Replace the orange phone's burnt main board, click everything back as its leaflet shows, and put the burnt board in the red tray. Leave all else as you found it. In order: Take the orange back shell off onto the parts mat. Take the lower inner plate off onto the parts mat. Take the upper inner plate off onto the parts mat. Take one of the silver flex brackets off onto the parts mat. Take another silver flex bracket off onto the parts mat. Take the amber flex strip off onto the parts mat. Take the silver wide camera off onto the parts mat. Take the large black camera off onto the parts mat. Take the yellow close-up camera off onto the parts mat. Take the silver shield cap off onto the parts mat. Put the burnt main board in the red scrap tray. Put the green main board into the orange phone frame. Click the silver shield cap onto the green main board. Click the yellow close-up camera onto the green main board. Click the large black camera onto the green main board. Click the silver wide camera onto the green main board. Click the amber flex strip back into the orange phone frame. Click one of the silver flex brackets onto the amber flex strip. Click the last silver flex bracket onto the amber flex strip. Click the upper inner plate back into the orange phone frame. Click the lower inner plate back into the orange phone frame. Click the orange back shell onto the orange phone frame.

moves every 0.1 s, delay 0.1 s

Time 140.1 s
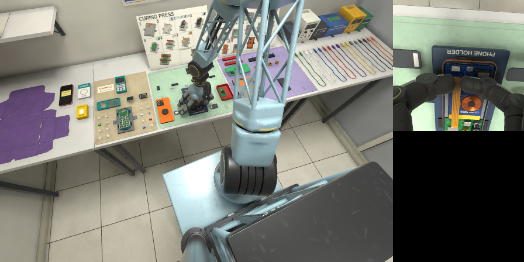C563 R507697396500600501404500472004t500484658i530611668m500512660r470611667e538522360

hold
R501502500499501500500
R501503500
R501504500
R500503500
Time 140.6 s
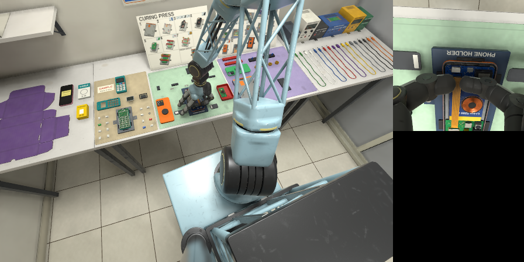C563 R507698396500600500404500473004t500484658i530611668m500512660r470611667e538523361

hold
R500501500
hold
hold
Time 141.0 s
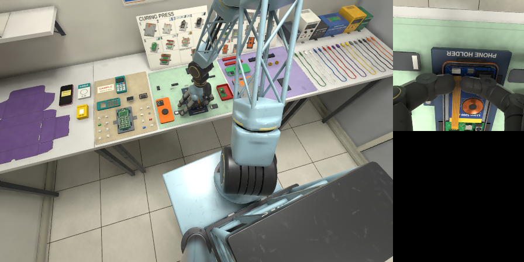C563 R507699396500600500404500473004t500484658i530611668m500512660r470611667e538523362

Rt500501499i500503498m500499500
Rt500501500i500501500m500499500
Rt500499500m500501500
hold
Rt500498500m500502500
